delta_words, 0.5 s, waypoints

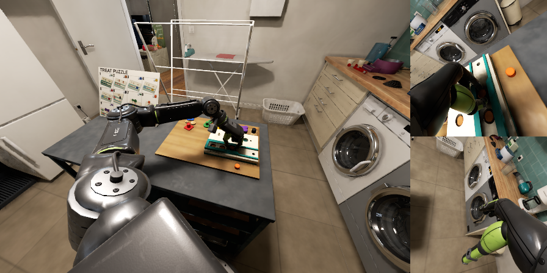R 473 162 -42, 0 100 0, 71 0 71, 96, tips 15 -12 123, 21 106 124, 4 106 125, -13 107 122, -28 104 102. L 125 450 430, 3 100 1, -99 3 12, 8, tips 15 -29 124, 16 -60 125, 6 -44 65, -10 -41 58, -21 -40 52. Base. Head 45 42. Camera 506, 0 67 74, 100 0 0

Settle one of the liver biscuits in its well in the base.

R near 1 L down 3 away 1 tipaway 0 open 11t500508500i500489500m500500502r500500503l500500501 B500500500 E500500
